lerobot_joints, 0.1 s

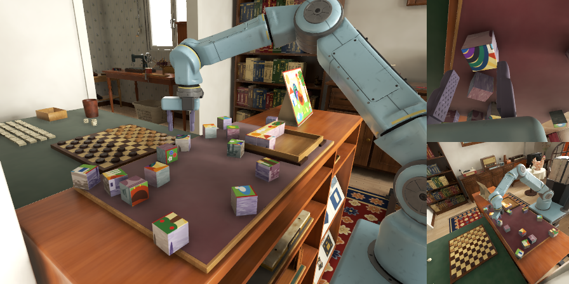R joints 25 44 48 80 -57 84 -125, 639 17 83, 0 1 -100, -80 -59 0, 52. Torso joints 347. Base. Camera 125 559 309, 58 -74 -34, -78 -62 0
{"j1.pos": 25.3, "j2.pos": 44.3, "j3.pos": 48.3, "j4.pos": 79.6, "j5.pos": -57.3, "j6.pos": 84.1, "j7.pos": -125.2, "grip.pos": 72, "t1.pos": 347.5, "forward.pos": 0.0, "left.pos": 0.0, "turn_left.pos": 0.0}

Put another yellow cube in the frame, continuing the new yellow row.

{"j1.pos": 25.3, "j2.pos": 44.7, "j3.pos": 48.1, "j4.pos": 80.1, "j5.pos": -57.3, "j6.pos": 83.1, "j7.pos": -124.5, "grip.pos": 72, "t1.pos": 347.4, "forward.pos": 0.0, "left.pos": 0.0, "turn_left.pos": 0.0}
